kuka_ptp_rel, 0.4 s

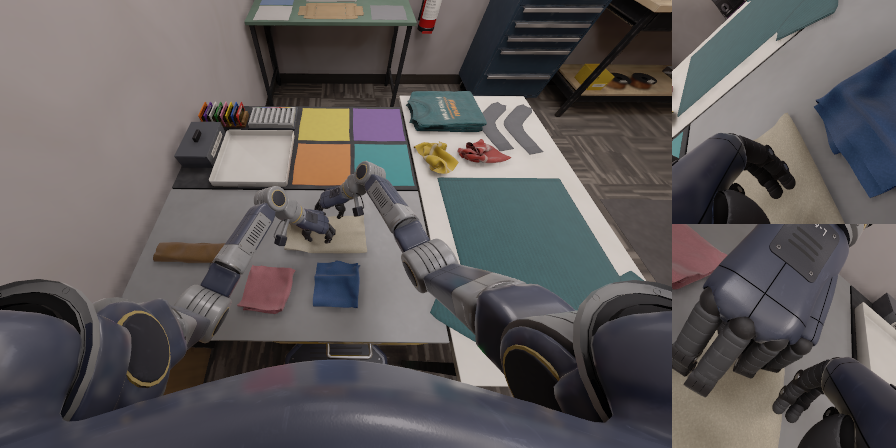R joints -7 41 -18 39 49 -68 -78, 541 19 823, 0 0 -100, 7 100 0, 39, tips 15 20 125, 23 73 126, 6 74 125, -10 40 66, -21 39 59. L joints 28 25 -51 70 54 -75 -75, 448 61 824, 0 0 -100, -2 100 0, 40, tips 15 -19 125, 24 -74 125, 6 -74 125, -10 -40 66, -22 -39 59. Torso joints 686. Base. Head 0 60. Camera 101 1 1531, 50 0 -87, 0 -100 0

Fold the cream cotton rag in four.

R: PTP_REL {A1 -2.67, A2 2.37, A3 0.36, A4 -7.42, A5 2.12, A6 2.11, A7 -5.72}
R: GRIP(38.7)
L: PTP_REL {A1 -1.71, A2 -0.96, A3 -0.47, A4 -2.45, A5 -0.05, A6 2.67, A7 -1.63}
L: GRIP(40.0)
